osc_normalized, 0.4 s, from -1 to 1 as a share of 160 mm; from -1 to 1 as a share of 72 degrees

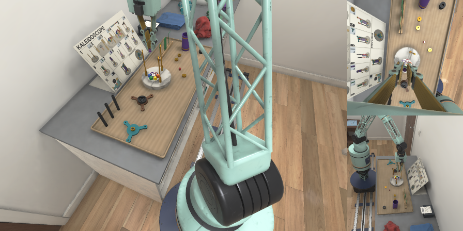R 735 -217 229, 0 -2 -100, -87 -49 1, 14. Base. Camera 37 167 718, 46 -35 -82, -61 -79 0

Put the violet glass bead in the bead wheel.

[0.007, 0.023, -0.568, 0.000, 0.000, 0.000, 0.89, 0.000, 0.000, 0.000]
